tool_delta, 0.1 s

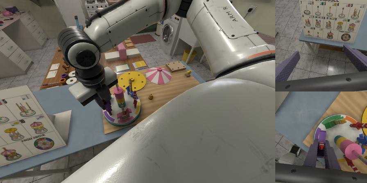R -139 349 203, -9 99 8, 67 0 74, 17. L -433 146 -199, -39 76 51, 80 0 60, 128. Base. Head -37 52. Camera 497, 0 78 62, 100 0 0

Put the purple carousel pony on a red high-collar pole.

R497500523500500500483 L500500500 B500500500 E501500
